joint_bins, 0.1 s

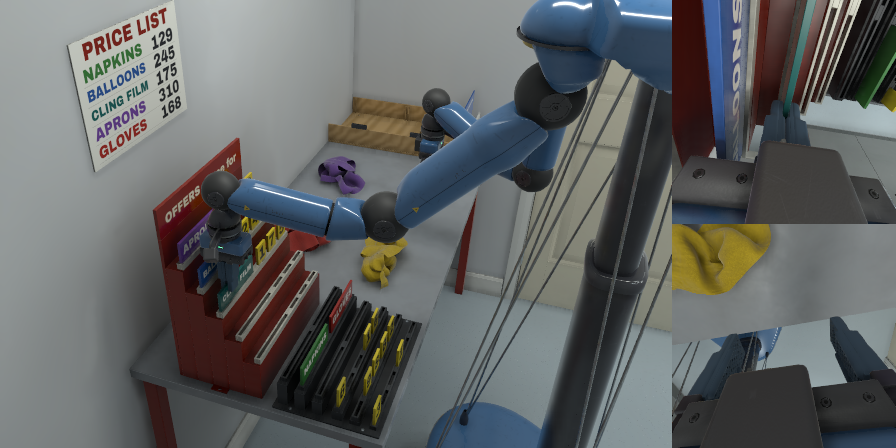R joints 24 -4 118 0 -114 -23, 371 -342 212, 0 0 -100, 0 -100 0, 94. L joints 13 39 64 0 -102 -103, 641 344 252, 0 1 -100, -100 0 0, 5. Torso joints 845. Base. Camera 66 1286 1097, 28 -79 -54, -94 -34 1

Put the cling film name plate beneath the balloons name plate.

128 128 128 128 128 128 255 128 128 128 128 129 128 49 128 128 128 128
